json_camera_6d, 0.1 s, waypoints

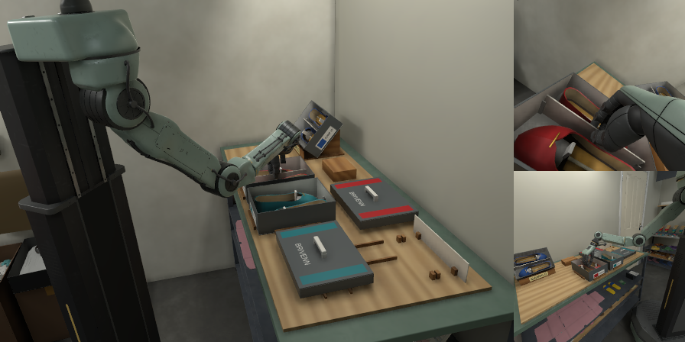R 72 9 1629, 3 86 50, -20 -49 85, 2, tips 19 44 149, 31 66 150, 8 66 150, -14 52 67. Base. Camera 767, -7 -91 -41
{"arm": {"position": [0.072, 0.009, 1.629], "rotation": [-0.980, 0.125, -0.154, -0.196, -0.486, 0.851], "gripper": 0.002, "thumb": [0.019, 0.044, 0.149], "index": [0.031, 0.066, 0.150], "middle": [0.008, 0.066, 0.150], "ring": [-0.014, 0.052, 0.067]}, "base": [0.000, 0.000, 0.000]}

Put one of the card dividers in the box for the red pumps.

{"arm": {"position": [0.073, 0.009, 1.628], "rotation": [-0.980, 0.125, -0.154, -0.196, -0.486, 0.851], "gripper": 0.009, "thumb": [0.019, 0.040, 0.149], "index": [0.031, 0.071, 0.150], "middle": [0.008, 0.070, 0.150], "ring": [-0.014, 0.051, 0.069]}, "base": [0.000, 0.000, 0.001]}
